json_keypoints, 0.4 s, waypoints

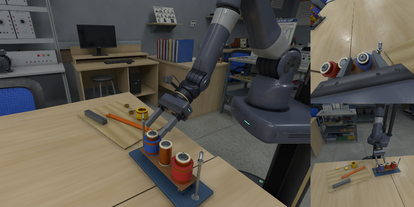R 530 180 882, 67 48 -57, 58 -81 0, 62. Base. Camera 540 636 1160, -2 -92 -39, -100 2 1
{"arm": {"points": [449.9, 123.0, 950.7, 505.9, 213.5, 881.7, 553.9, 146.5, 882.0]}, "base": [0.0, 0.0, 0.000]}

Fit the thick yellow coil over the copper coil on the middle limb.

{"arm": {"points": [438.5, 120.2, 1030.8, 501.3, 197.1, 951.8, 537.8, 123.3, 951.9]}, "base": [0.0, 0.2, 0.000]}
